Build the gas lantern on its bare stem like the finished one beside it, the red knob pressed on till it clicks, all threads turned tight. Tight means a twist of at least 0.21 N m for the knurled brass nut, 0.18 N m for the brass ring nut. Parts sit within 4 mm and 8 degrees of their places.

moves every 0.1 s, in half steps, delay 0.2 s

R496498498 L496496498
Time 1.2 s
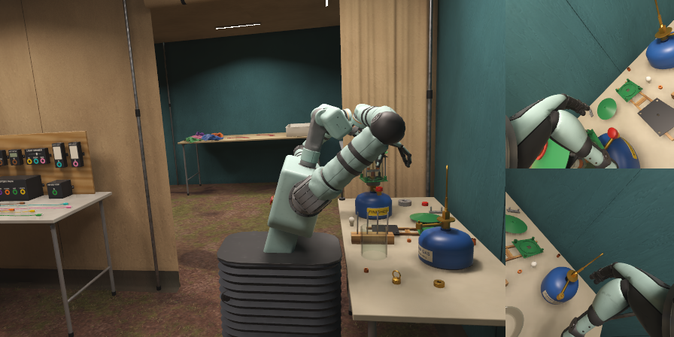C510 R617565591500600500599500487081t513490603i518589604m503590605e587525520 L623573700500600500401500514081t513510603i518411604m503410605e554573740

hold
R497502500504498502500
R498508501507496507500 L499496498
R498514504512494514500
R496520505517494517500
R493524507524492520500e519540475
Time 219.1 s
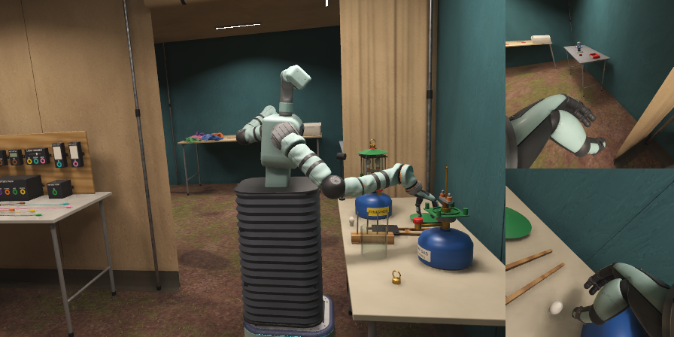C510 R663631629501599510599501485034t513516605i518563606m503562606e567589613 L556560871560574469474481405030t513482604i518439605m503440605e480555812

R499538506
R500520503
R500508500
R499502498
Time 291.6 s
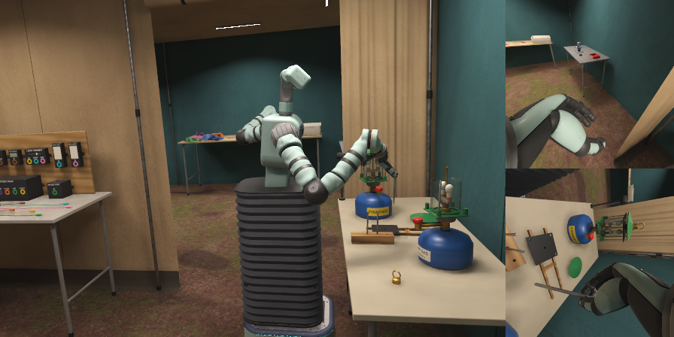C510 R635582627557577472531512594002t513533604i518549604m504546602e552588603 L556560871560574469474481405030t513482604i518439605m503440605e480555812

R538460410500540478500e513502508
R531472422499530481500e511506509
R524486437500518486500e508506509
R515500458500510493500e503508508
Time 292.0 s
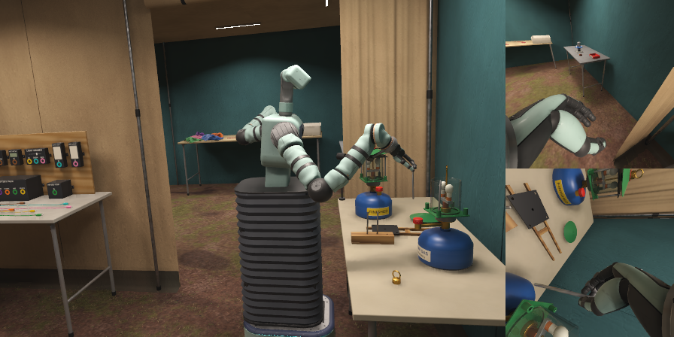C510 R644573608555569454560505580002t513533604i518549604m504546602e555587603 L556560871560574469474481405030t513482604i518439605m503440605e480555812

R507510478
R501508492
R500502497
hold
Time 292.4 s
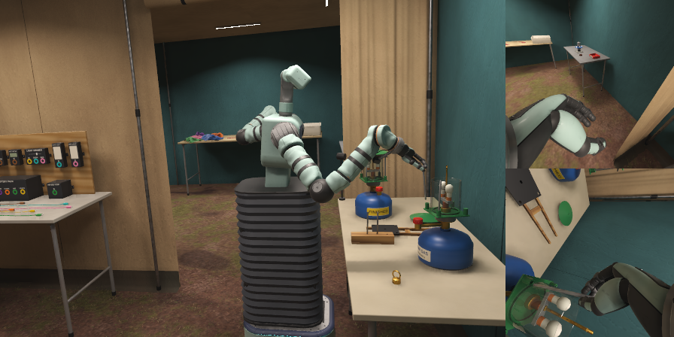C510 R647573600555567451565502576002t513533604i518549604m504546602e555589605 L556560871560574469474481405030t513482604i518439605m503440605e480555812

hold
hold
hold
R497498500
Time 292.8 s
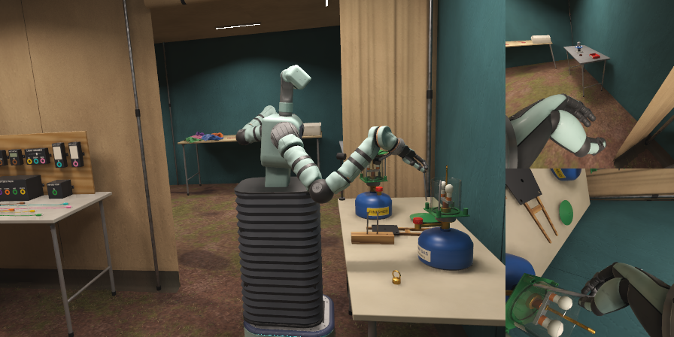C510 R648574600555567451565502576002t513533604i518549604m504546602e555589605 L556560871560574469474481405030t513482604i518439605m503440605e480555812

hold
hold
R498498501
hold
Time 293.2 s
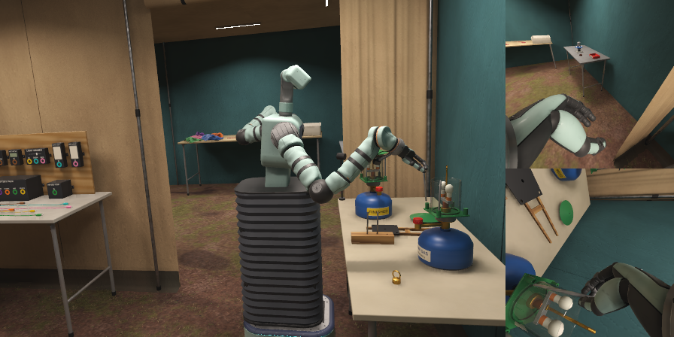C510 R647574600555567451565502576002t513533604i518549604m504546602e555589605 L556560871560574469474481405030t513482604i518439605m503440605e480555812

hold
R504500502
R507502503
R507502503
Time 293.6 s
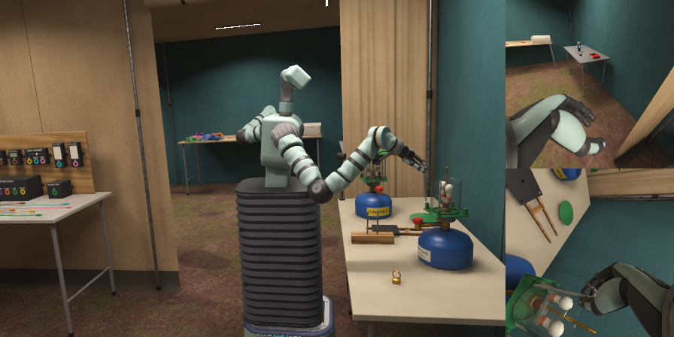C510 R647574600555567451565502576002t513533604i518549604m504546602e555589605 L556560871560574469474481405030t513482604i518439605m503440605e480555812

R505502504
hold
R501498502
hold
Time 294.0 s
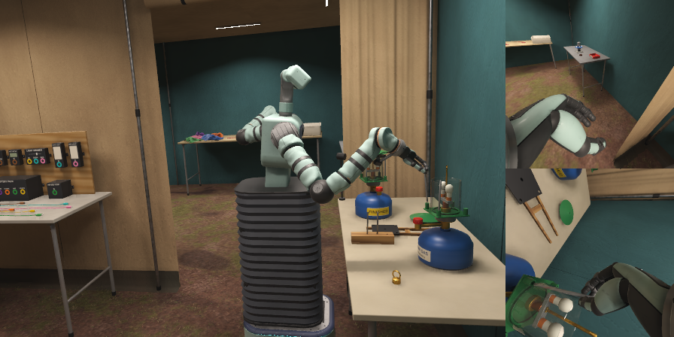C510 R649575601555567451565503576002t513533604i518549604m504546602e556589606 L556560871560574469474481405030t513482604i518439605m503440605e480555812

hold
hold
hold
R497500500
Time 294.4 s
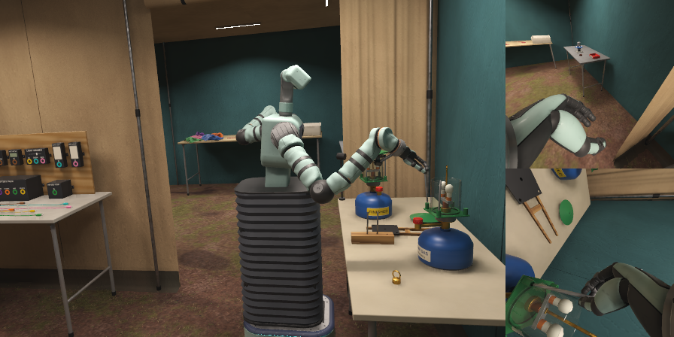C510 R649575601555567451565502576002t513533604i518549604m504546602e556589606 L556560871560574469474481405030t513482604i518439605m503440605e480555812

R497504500
R500506500
R500506500
R499506498
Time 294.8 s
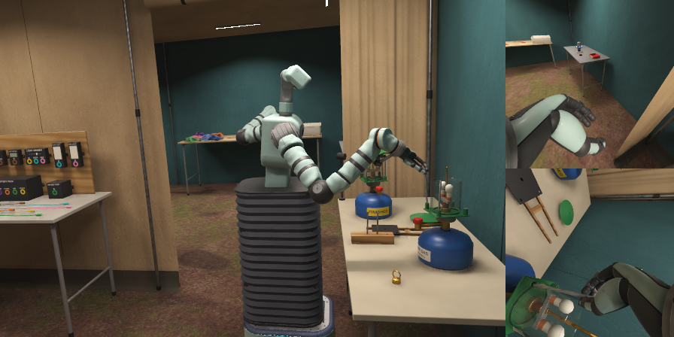C510 R649576601556567451565502576002t513533604i518549604m504546602e556590606 L556560871560574469474481405030t513482604i518439605m503440605e480555812

R501504494504500502500
R503502491509500503500
R502498489509500503500
R504498488509500503500
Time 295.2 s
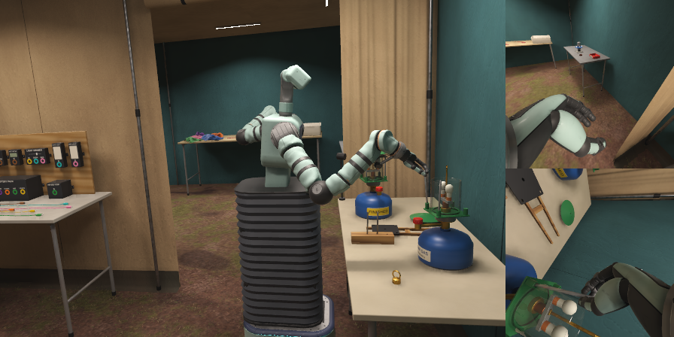C510 R649578600555569452565501576002t513533604i518549604m504546602e556590606 L556560871560574469474481405030t513482604i518439605m503440605e480555812

R504498488511500505500
R502500489509500503500
R501502494506500501500
R499506498
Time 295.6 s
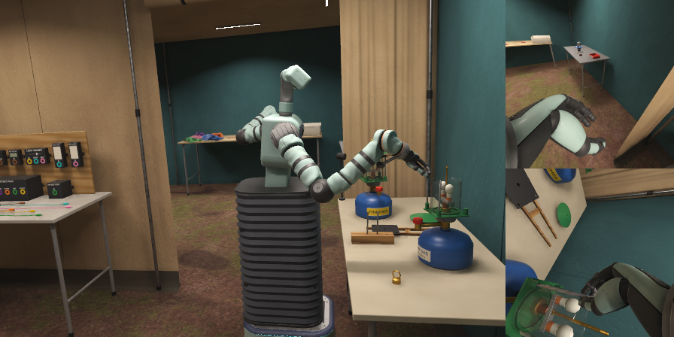C510 R650578598553574458565497576002t513533604i518549604m504546602e557588605 L556560871560574469474481405030t513482604i518439605m503440605e480555812

R500508500
R500508500
R500506500
R498504501
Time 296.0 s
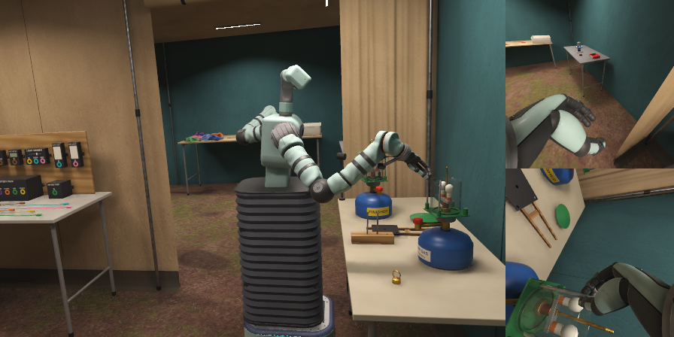C510 R650580597553575459565496576002t513533604i518549604m504546602e556589605 L556560871560574469474481405030t513482604i518439605m503440605e480555812

R496500498
R494498495
hold
hold
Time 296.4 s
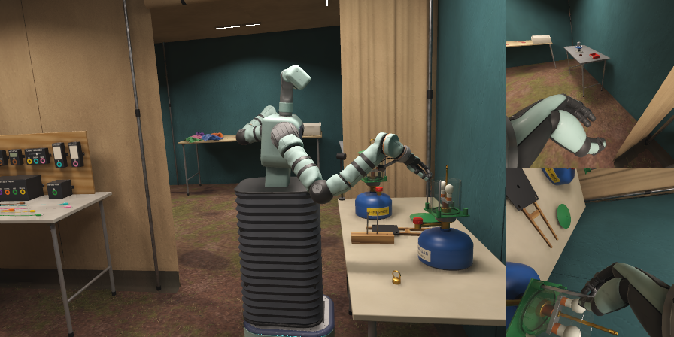C510 R650581597553575459565496576001t513534604i518549604m504546602e555589605 L556560871560574469474481405030t513482604i518439605m503440605e480555812

hold
hold
hold
R498498501t500501500i500499500
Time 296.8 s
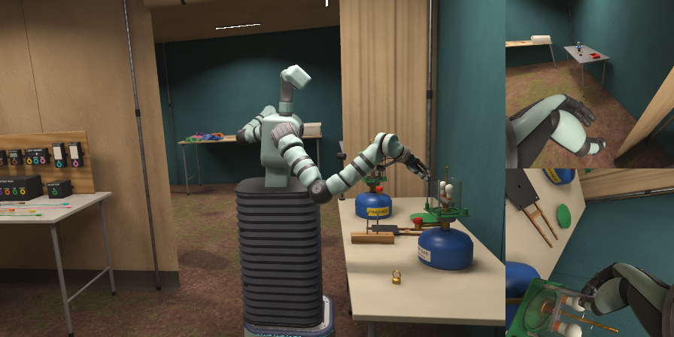C510 R649581597553575459565496576001t513534604i518549604m504546602e555589605 L556560871560574469474481405030t513482604i518439605m503440605e480555812

Rt500499500i500501500
R495500503m500501500
R485500517t500498500i500502500m500502500e493512507
R474500533t500497500i500503500m500503500
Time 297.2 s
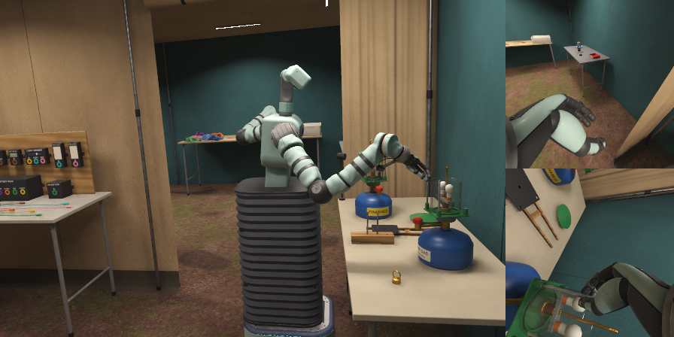C510 R649581597552575459565496576003t513533604i518550605m504546602e555590605 L556560871560574469474481405030t513482604i518439605m503440605e480555812

R462508551498490497500t500496500i500504500m500504500
R450520564495480493500t500491500i500506500m500508501
R444536570493470493500t500491500m500507502
R442550574493464490500i500503501m500505503e433548537
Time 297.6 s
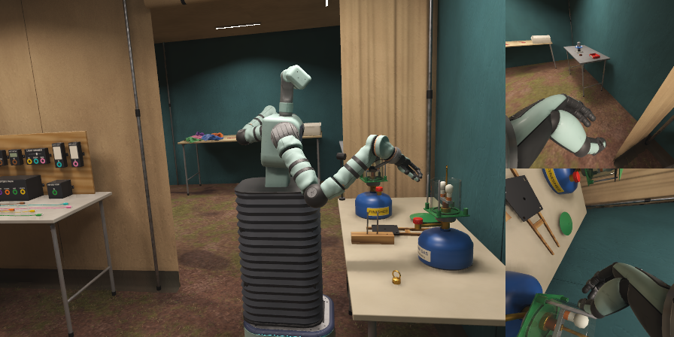C510 R641584608557572461559496581012t512528604i518554605m503552602e547595608 L556560871560574469474481405030t513482604i518439605m503440605e480555812

R441556573492460489500i500502501e427550546
R439558569494458487500m500501501e422542545
R431560562495458486500m500501500e414534545
R427560556495458486500e411526547
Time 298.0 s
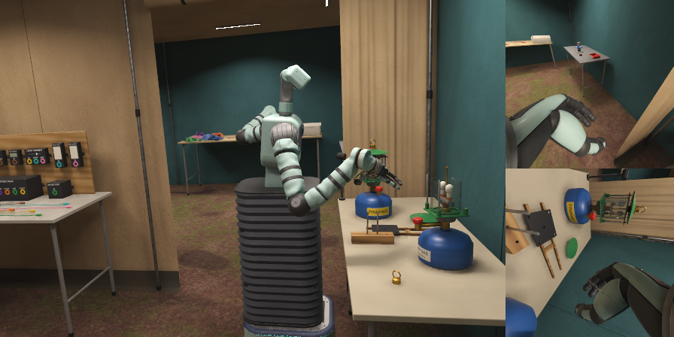C510 R628596624572565476533498594023t512522604i518558605m503557605e531606617 L556560871560574469474481405030t513482604i518439605m503440605e480555812

R428562550495460486500e414516548
R432562545496464488500e421510548
R446558535499472491500e441508541
R464550525500482493500
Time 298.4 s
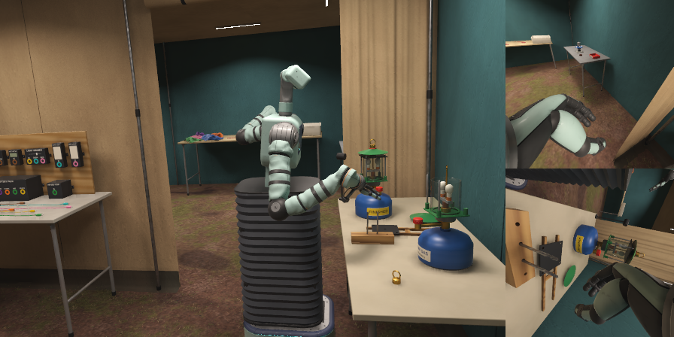C510 R612609636583556496505500600024t512521604i518558606m503558605e512610628 L555560871560574469474481405030t513482604i518439605m503440605e480555812

R480536514500490497500
R493522505
R498512501
hold
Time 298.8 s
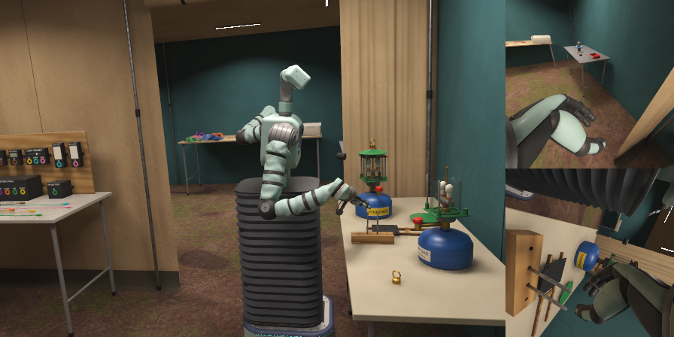C510 R607618640585553504496500600024t512521604i518558606m503558605e506611633 L555560871560574469474481405030t513482604i518439605m503440605e480555812

hold
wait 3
R503500498
hold
hold
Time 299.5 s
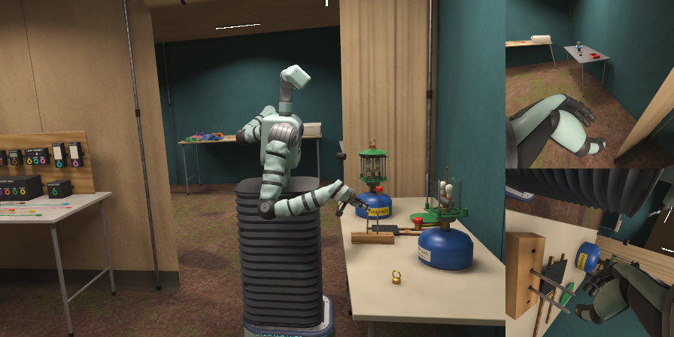C510 R607619640585553504496500600024t512521604i518558606m503558605e506611633 L556560871560574469474481405030t513482604i518439605m503440605e480555812

hold
R502508499t500503501i500496500m500496500
R502518499t501502500i500497499m500499500
R500524497t500501500i500497500m500499500
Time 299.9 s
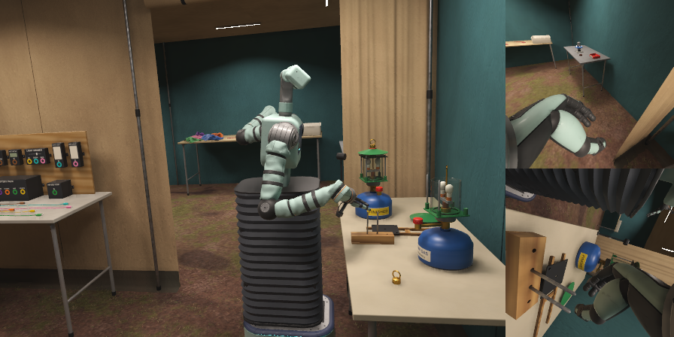C510 R607620640585553504496500600023t512522604i518557606m503557605e506611634 L556560871560574469474481405030t513482604i518439605m503440605e480555812

R500526497t500502500i500498500m500499500
R502522499t500503500i500498500
R502514499t500501500i500499500m500499500
Rt500502500i500498500m500499500
